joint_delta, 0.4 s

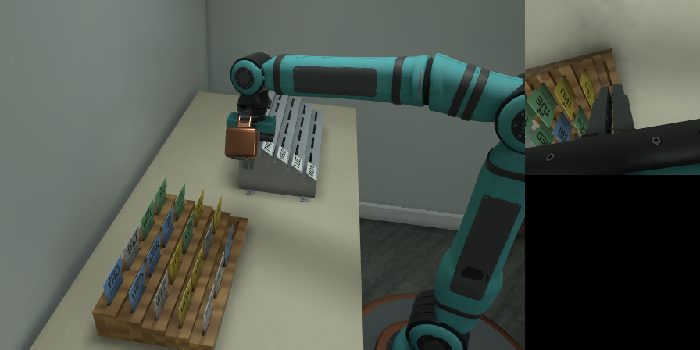R joints 22 -5 105 7 82 -109, 567 -171 200, 1 12 -99, -100 6 0, 4. Base. Camera 473 739 812, 5 -82 -58, -99 -9 4

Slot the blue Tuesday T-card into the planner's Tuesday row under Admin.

R405496538510459583520 B500500500
